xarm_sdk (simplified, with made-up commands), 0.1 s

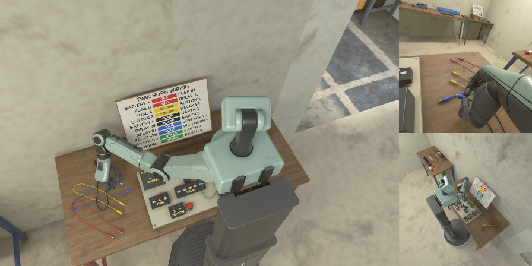R 409 416 57, -17 -30 -94, -71 70 -10, 0, tips 22 42 129, 25 65 131, 8 54 77, -13 51 69. Base. Camera -383 310 1574, 51 -22 -83, -35 -94 3
arm.set_servo_cartesian([409.2, 416.4, 57.1, -174.0, -19.5, -136.7])
arm.set_gripper_position(0)
arm.move_thumb(22.5, 42.4, 129.0)
arm.move_index(25.0, 65.4, 131.1)
arm.move_middle(8.2, 54.0, 77.3)
arm.move_ring(-13.5, 51.1, 68.6)
base.move(0.0, 0.0, 0.0)

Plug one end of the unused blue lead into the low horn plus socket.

arm.set_servo_cartesian([406.0, 427.8, 72.6, -169.6, -20.7, -151.2])
arm.move_thumb(23.5, 49.9, 125.0)
arm.move_index(26.0, 57.9, 127.1)
arm.move_middle(8.2, 54.2, 76.7)
arm.move_ring(-13.5, 51.5, 68.0)
